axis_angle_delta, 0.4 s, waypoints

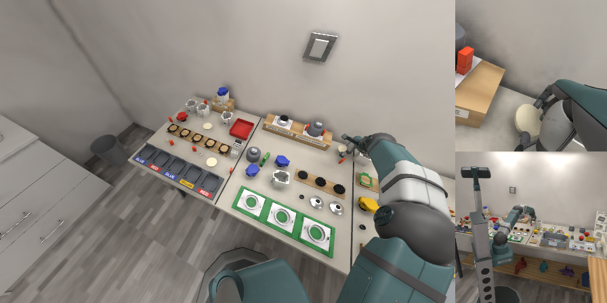R 615 526 22, -8 14 -99, 87 50 0, 30, tips 16 16 107, 16 79 108, 6 44 67. Base. Head 76 55. Camera -42 244 633, 14 56 -82, 97 -24 0

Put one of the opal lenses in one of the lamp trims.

position: -4.4 -1.1 7.4; rotation: 0.02 -0.05 1.00 1.7; gripper: 2.7; thumb: -0.1 0.2 -0.1; index: 0.0 -0.3 -0.1; middle: 0.0 0.1 -0.1
base: 0.0 0.0 0.0
